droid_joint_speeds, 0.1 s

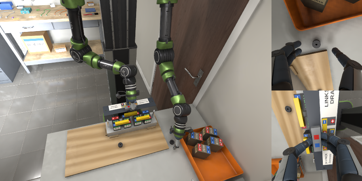R joints -44 -16 113 -29 -69 -133, 355 -26 200, 0 0 -100, -100 -1 0, 15, tips 0 -16 144, 12 16 146, -12 16 146. L joints 1 10 61 22 -35 146, 562 204 53, 0 0 -100, 95 -32 0, 83, tips 0 51 146, 12 -49 146, -12 -49 147. Torso joints 844. Base. Camera 852 -163 901, -65 21 -73, 27 96 4

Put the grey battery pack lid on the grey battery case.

[0.21, 0.17, -0.18, 0.16, 0.04, -0.23, 1.00, 0.000, 0.000, 0.000, 0.000, 0.000, 0.000, 0.000, 0.000, 0.000, 0.00, 0.00, 0.00, 0.00, 0.00, 0.00, 0.33, 0.000, 0.000, 0.000, 0.000, 0.000, 0.000, 0.000, 0.000, 0.000, 0.000, 0.000, 0.000, 0.00]
